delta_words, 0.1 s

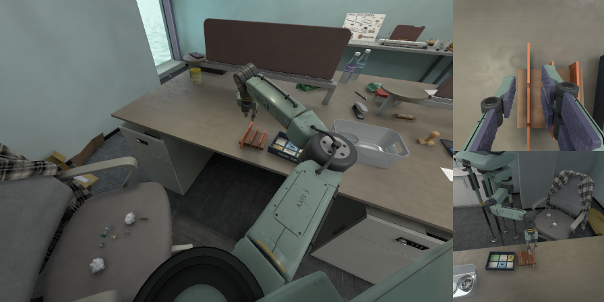R 113 442 672, 18 89 42, 91 0 -40, 28. Base. Camera 1330, 0 72 70, 100 0 0

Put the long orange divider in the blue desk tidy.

R down 2 near 1 tipaway 0 B500500500
